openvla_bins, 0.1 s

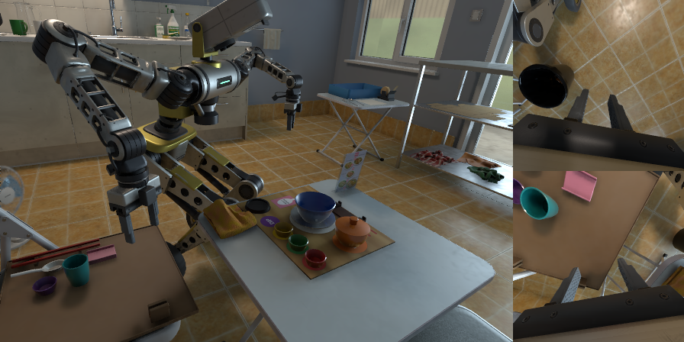R -268 136 728, 1 92 40, 42 -36 83, 68. L 162 -213 1483, -4 91 41, 36 -37 86, 36. Base. Camera 1012, 4 -91 -41

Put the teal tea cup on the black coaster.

108 133 126 129 122 127 158 128 128 128 128 128 128 83 128 128 128
